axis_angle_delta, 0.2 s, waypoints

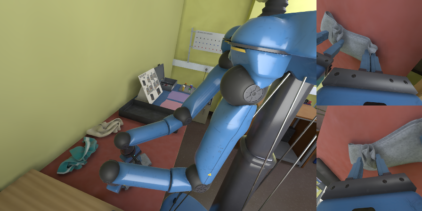R 408 102 39, -16 -39 -91, 35 84 -42, 39. L 414 228 22, 1 -47 -88, -3 88 -47, 6. Base. Camera 182 674 704, 23 -86 -45, -94 -32 14

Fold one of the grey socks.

right position: 0.1 0.2 0.9; rotation: 0.94 -0.34 0.00 3.9; gripper: 4.5
left position: 0.0 0.0 0.0; gripper: 0.4
